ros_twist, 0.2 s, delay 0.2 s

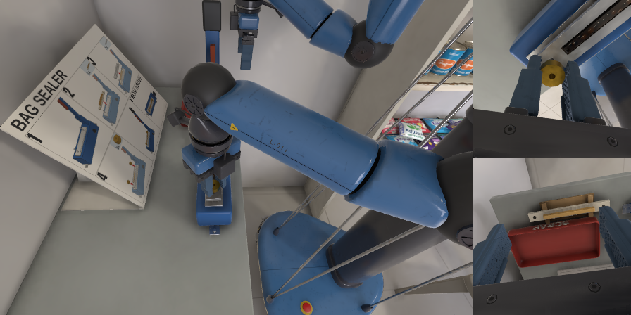R 339 -409 200, 1 0 -100, 0 100 0, 94. L 432 -11 116, 0 0 -100, -81 -59 0, 25. Base. Camera 423 259 518, -8 -65 -76, -100 7 5

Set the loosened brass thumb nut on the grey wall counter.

right_twist: {linear: {x: 0.000, y: 0.000, z: 0.000}, angular: {x: 0.00, y: 0.00, z: 0.00}}
right_gripper: {position: 0.094}
left_twist: {linear: {x: 0.003, y: 0.044, z: 0.028}, angular: {x: 0.00, y: 0.00, z: -1.05}}
left_gripper: {position: 0.000}
cmd_vel: {linear: {x: 0.000, y: 0.000}, angular: {z: 0.00}}
